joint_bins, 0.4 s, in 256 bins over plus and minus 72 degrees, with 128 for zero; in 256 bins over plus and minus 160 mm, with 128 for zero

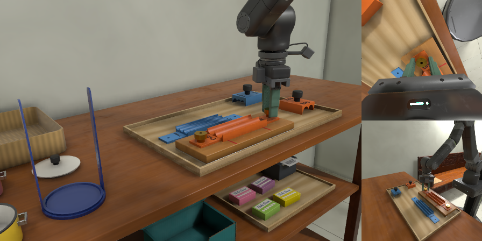R joints 1 45 88 0 47 -68, 558 -68 59, 0 1 -100, -92 39 0, 35. Torso joints 444. Camera -15 535 322, 81 -47 -33, -52 -86 -4

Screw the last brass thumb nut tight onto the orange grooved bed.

128 128 128 128 129 42 81 128
